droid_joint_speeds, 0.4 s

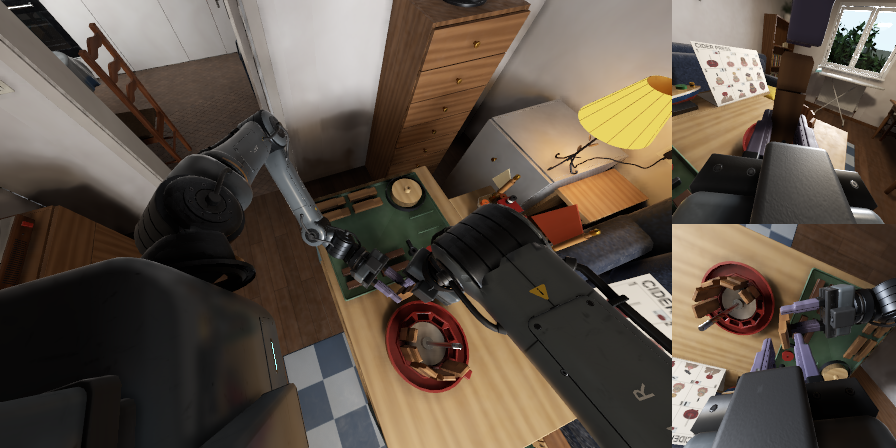R joints 115 -5 -106 98 -68 22 -17, 379 92 323, 0 0 -100, -52 85 0, 30. L joints 41 65 -106 119 36 17 44, 374 100 218, 52 -85 0, -85 -52 0, 33. Torso joints 773. Base. Camera 180 59 825, 14 42 -90, 95 -32 0

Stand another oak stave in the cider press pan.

[-0.15, -0.04, -0.11, -0.02, 0.07, -0.15, 0.01, 1.00, 0.00, 0.00, 0.00, 0.00, 0.00, 0.00, 0.00, 1.00, 0.000, 0.000, 0.000, 0.000]
